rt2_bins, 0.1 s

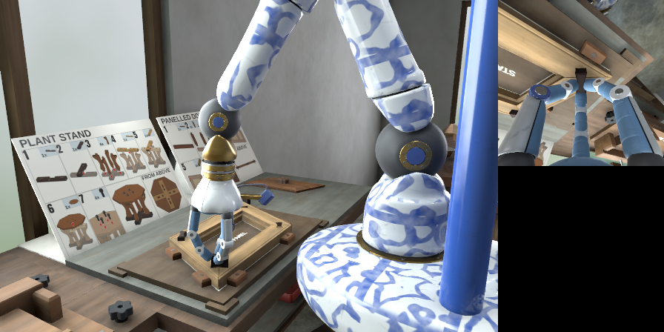R 347 179 874, 5 4 -100, -13 99 3, 8, tips 0 -12 146, 11 6 147, -10 6 146. Base. Camera -128 702 1209, 59 -78 -23, -80 -60 -1

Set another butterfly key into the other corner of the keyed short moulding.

0 128 128 127 128 128 128 255 128 128 128 128 128 128 128 128 128 128 128 128
